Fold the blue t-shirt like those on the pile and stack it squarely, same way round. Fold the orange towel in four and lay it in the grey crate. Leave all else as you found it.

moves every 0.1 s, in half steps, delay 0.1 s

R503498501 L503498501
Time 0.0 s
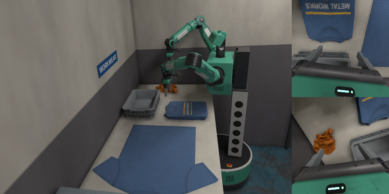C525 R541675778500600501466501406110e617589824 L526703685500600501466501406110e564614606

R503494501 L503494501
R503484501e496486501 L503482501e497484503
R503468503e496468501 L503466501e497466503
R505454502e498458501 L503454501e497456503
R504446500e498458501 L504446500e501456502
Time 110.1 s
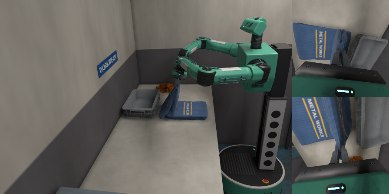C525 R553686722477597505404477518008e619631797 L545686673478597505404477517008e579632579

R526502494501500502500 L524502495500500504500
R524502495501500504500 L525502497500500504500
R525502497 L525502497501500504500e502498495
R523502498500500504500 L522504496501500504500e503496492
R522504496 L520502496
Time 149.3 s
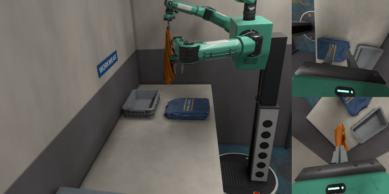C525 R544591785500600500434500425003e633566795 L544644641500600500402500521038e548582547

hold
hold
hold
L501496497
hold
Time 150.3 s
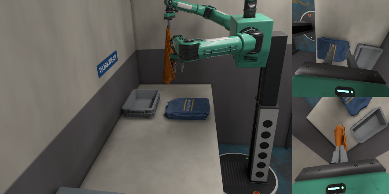C525 R544591785500600500434500425003e633566795 L544643641500600500402500521038e548581547

hold
hold
hold
hold
hold
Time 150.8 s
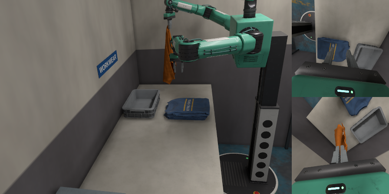C525 R544591785500600500434500425003e633566795 L544643641500600500402500521038e548581547

hold
hold
hold
hold
hold
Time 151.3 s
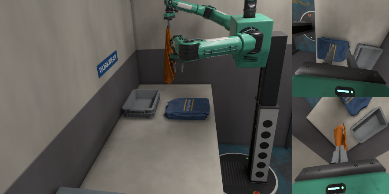C525 R544591785500600500434500425003e633566795 L544643641500600500402500521038e548581547

hold
hold
hold
hold
hold
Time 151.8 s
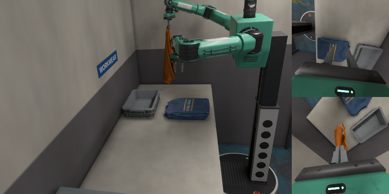C525 R544591785500600500434500425003e633566795 L544643641500600500402500521038e548581547

hold
hold
hold
hold
hold
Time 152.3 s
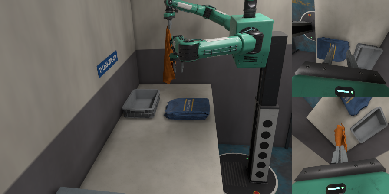C525 R544591785500600500434500425003e633566795 L544643641500600500402500521038e548581547

hold
hold
hold
hold
hold
hold
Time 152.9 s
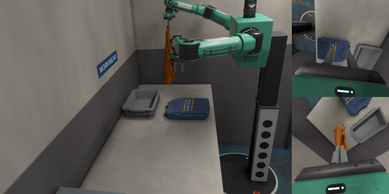C525 R544591785500600500434500425003e633566795 L544643641500600500402500521038e548581547

hold
hold
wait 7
R502494484500508500500 L500506496508500499503
R504492473500514500500 L498514494518500497504
R503490464502514499500 L496520491522500496500
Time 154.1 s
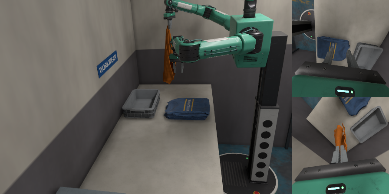C525 R544590783500600500430500428003e633566795 L544644641501600506402500521042e549584544

R504490462500516500500 L496522489520500496500
R505490464500516500500 L494522490520500496500
R506492466500516500500 L493522494522500496500
R504490462500514500500 L493524494522500496500
R503490458500514500500 L493526492520500496503
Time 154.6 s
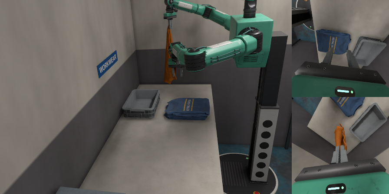C525 R544588774500600500421500439003e631565794 L542651639505596526402500521042e555592533

R504490455500516500500 L493526492520500496500
R503490454500516500500e488484492 L493528492520498496500
R503490454500516500500e490478491 L493530494520498496500
R505492453500516500500 L494530496520500496500
R505492453500514500500 L493532498522500496500
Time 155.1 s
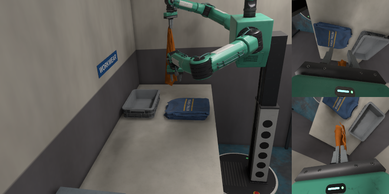C525 R545587762500600500412500452003e629561793 L539659638509590543402500520045e561600525

R505492453500514500500 L491532499522500496504
R505492453500516500500 L492532501521500498500
R504492451498516501500 L494532500520500496500
R504490451498516501500 L494532502520500496500
R506492450500516500500 L493532505520500496500
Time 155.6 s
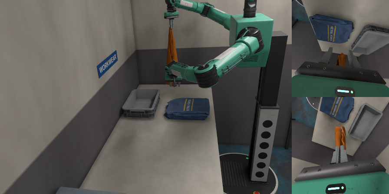C525 R545585749500600500406500465003e625559790 L537668639512579560402500520049e566609521

R506492450500514500500 L493532509520500496500
R504494449500514500500e478484483 L494532511520500496503e510534503
R504494451500516500500 L494532511520500496500e510536505
R504492451500516500500 L496532512522500496500e512542508
R504492451500516500500 L498530516522500496500
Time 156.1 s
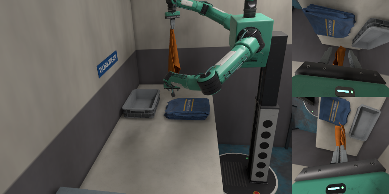C525 R546584735500600500402500479003e620555786 L534678642516565574402500521052e570619521

R505494453500516500500 L496528517521498498500
R505496453500514500500 L496526517520498496500
R506496455500514500500 L497526519520500496503
R504496455498516501500 L497524520520500496500
R505496457498516501500 L499522520520500496500
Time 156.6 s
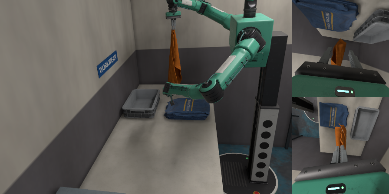C525 R546583723500600500400500493003e615552782 L533685647517549586402500520055e574633525

R506496459500516500500 L499520520520500496500
R506496459500516500500 L500518522520500496503
R504496462500514500500 L500518522520498496500
R505496464500514500500e483484479 L501518519520498496500
R506496466500516500500 L501514519520500496500
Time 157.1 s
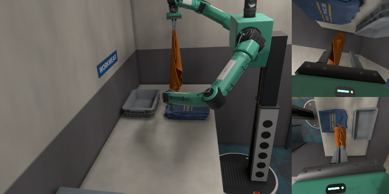C525 R547583712500600500400500507003e611549778 L532691653518531593402500519058e579646533

R505496468500516500500 L501512519522500496500
R504498471500516500500 L500510517522500496500e511536539
R503498475500514500500 L500508515518500497503
R505498485500508500500 L499502509511500500500
R504498494
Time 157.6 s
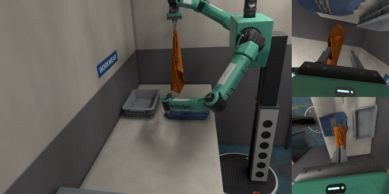C525 R547582705500600500402500520003e608547774 L531694657520514597402500520061e583655541

hold
hold
hold
hold
hold
